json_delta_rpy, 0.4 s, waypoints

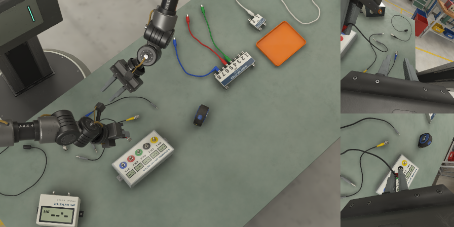R 595 129 124, 17 58 -79, 38 71 60, 8. L 440 164 131, 1 -83 -56, -98 -12 16, 34. Camera 1001 -91 1748, -22 23 -95, 57 82 6

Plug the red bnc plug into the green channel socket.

{"right": {"position": {"x": 19.4, "y": 6.8, "z": -7.4}, "rotation": {"roll": 2.4, "pitch": 10.7, "yaw": -13.9}, "grip": 0.00}, "left": {"position": {"x": -0.1, "y": -0.1, "z": 0.1}}}
